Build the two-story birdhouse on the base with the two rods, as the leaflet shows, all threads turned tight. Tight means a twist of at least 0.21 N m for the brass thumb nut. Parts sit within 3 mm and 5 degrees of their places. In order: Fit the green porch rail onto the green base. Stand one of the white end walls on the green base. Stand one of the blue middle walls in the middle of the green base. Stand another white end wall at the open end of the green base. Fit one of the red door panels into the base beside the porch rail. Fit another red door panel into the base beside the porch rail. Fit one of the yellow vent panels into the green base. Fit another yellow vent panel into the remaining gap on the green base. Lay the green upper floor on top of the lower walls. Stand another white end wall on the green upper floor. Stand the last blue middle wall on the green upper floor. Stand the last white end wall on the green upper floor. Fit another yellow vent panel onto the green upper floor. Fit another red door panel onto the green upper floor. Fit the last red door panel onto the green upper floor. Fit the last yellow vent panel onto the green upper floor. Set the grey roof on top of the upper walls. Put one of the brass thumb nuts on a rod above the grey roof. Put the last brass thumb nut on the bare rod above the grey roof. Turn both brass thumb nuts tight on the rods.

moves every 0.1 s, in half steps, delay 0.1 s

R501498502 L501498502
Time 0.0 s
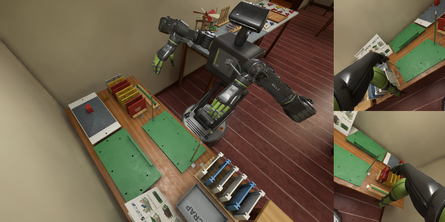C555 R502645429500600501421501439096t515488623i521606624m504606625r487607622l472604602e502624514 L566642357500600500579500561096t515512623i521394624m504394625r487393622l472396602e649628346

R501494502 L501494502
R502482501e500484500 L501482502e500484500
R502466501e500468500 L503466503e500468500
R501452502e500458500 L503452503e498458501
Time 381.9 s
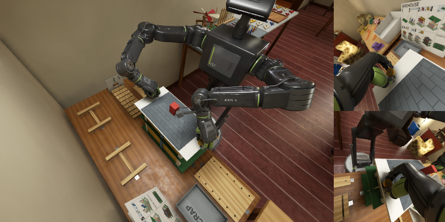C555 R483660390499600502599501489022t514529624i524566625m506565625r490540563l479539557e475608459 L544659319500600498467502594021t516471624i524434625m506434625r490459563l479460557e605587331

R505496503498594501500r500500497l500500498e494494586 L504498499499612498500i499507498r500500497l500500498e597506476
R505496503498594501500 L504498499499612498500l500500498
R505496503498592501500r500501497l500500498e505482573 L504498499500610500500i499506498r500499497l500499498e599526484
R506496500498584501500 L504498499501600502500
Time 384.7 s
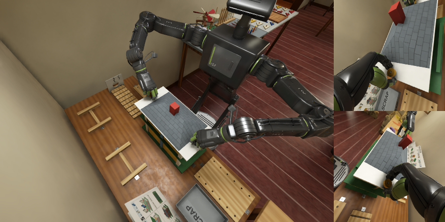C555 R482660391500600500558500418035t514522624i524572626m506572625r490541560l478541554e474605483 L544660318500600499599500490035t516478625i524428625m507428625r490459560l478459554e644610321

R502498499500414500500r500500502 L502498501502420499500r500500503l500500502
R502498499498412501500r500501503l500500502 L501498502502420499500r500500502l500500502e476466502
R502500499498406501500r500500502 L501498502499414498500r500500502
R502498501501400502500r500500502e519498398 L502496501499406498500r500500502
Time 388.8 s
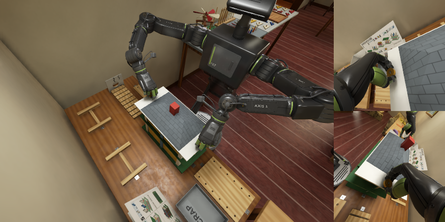C555 R483660391500600501563501422019t512530623i525564626m505565625r490542556l478542551e474606482 L544659319500600498553502585020t518471624i524435625m505436624r490458556l478459551e631592324

R500498500500538500500 L500498500498538501500
R500496500500524500500t511527489 L498498501500526500500
R498496501501518502500 L498498501500518500500t495471488m500510496
R498498501499516502500t514528489 L496498501501516502500
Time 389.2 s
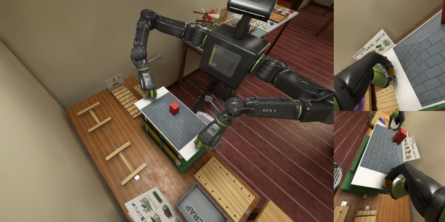C555 R483660391500600501539501408019t510530623i525563625m505565625r490543556l478542551e475604486 L545660318500600497575502566020t517471624i524435625m506438624r489458556l478459551e637594324

R498498501498516501500 L497498503501516502500
R498496501500516500500e503486503 L497496505500516500500
R498498501501512502500 L497496505500512500500
R498498501501506502500t514529488
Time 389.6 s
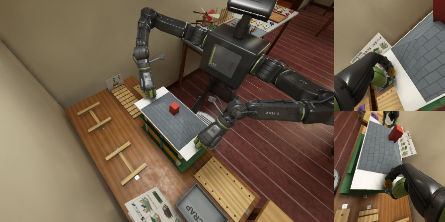C555 R483660391500600501528501404019t510530623i525563625m505564625r490543556l478542551e476603488 L545660318500600497582502558019t515471624i524435625m506439624r489458556l478459551e639595323

Lm500506497
L495498505
Rt514526490i496485495m500488495 Lt499474490i498514495
R498496501t506512497i498493498m500494498 L495496505t499488497i499506499m500503499
Rt500499500i500501500m500501500 L495496505502502499500t500501500i500499500m500499500
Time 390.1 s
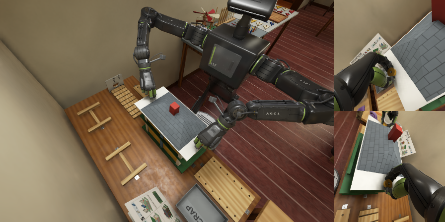C555 R483660391500600501527501404019t511529624i525563625m505565625r490543556l478542551e476602488 L545660318499600497582502557019t515471624i524435625m506439624r489458556l478459551e640595323

R496494501t500498500i500503500m500502500 L495494505t500502500i500497500m500497500
Rt500496500i500505500m500504500 L497494505t500503500i500495500m500495500
R499484504t502491500i500510499m500510500r500498502l500499501 L499484504t500508499i500491500m500489500r500502502l500501502
R503470503t503491500i499510499m501507500r500498506l501498505 L501472504t501508500i500494500m500490501r500502506l500501503
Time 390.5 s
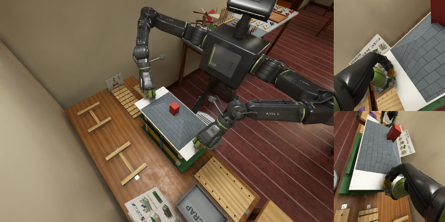C555 R482659390500600501527501404027t511526624i525568626m505568625r490542556l478542551e476602488 L544659318500600498583501556028t514476624i524431625m506434624r489458556l478459551e639595323

R505464503t503495500i499507499r500499505l501499503 L505468503l501503504
R505466505500502500500i499501500m501501500r500499503l501499505 L504470501t500501500l501501505
R513462517500508500500r500500502l500499504 L512472507500502500500r500500502
R526452535502516499500t501500501r500500502 L524470519r500500502l500499503
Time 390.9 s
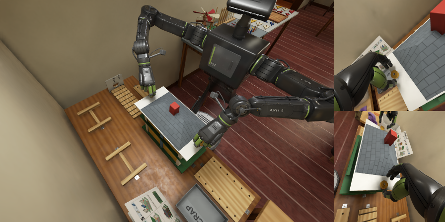C555 R483652391499600501525501403041t514519624i524575625m506574625r490540561l479540556e476600489 L544653319499600498583501556041t515482624i524426625m506426625r490460562l479461557e641593324

R537446554502526499500r500500502l500499502e521480556 L545460536500506500500l500500502e542490512
R544444571500534500500r500500502e527486570 L564448554502512501500r500500502e565494518
R543454567500530500500r500500502l501500501 L574448559502512499500r500500502e574500520
R534468551499522498500r500500502 L568454553502510499500
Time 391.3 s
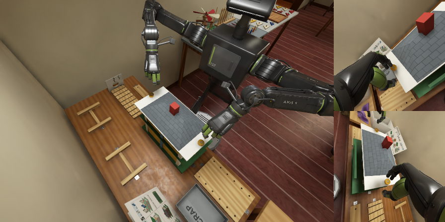C555 R490641404499600501505501400040t515519625i524575625m506574625r490540564l478539559e481597501 L555644327499600499586502551040t515481624i524426625m506426625r490460565l478461559e651591327

R518482530499514498500r500500502 L551466538502508499500
R507492513502506499500 L535478524504506499500
R501496504502502499500 L520488513
L510494506
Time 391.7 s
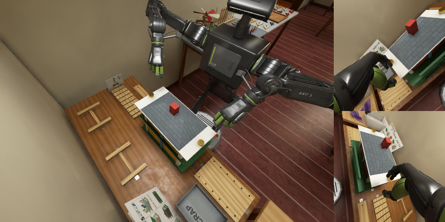C555 R494638409500600501496501400040t515519625i524575625m506574625r490540566l479539559e483598508 L565637335499600500589501546040t515481624i524426625m506426625r490460565l478461559e662594330

L505496503
L503496503
hold
hold
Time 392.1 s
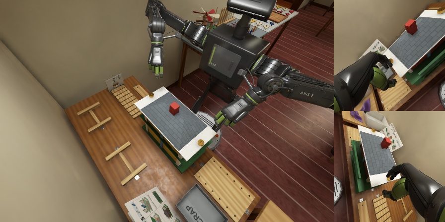C555 R494638409500600501496501400040t515519625i524575625m506574625r490540566l479539559e483598508 L566637335499600501589500546040t515481624i524426625m506426625r490460566l478461559e663594330

hold
hold
hold
hold
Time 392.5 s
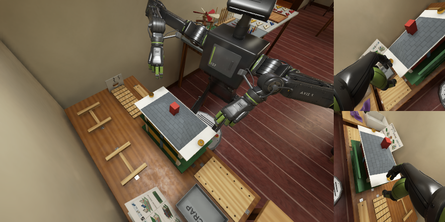C555 R494638409500600501496501400040t515519625i524575625m506574625r490540566l479539559e483598508 L566637335499600501589500546040t515481624i524426625m506426625r490460566l478461559e663594330

hold
hold
hold
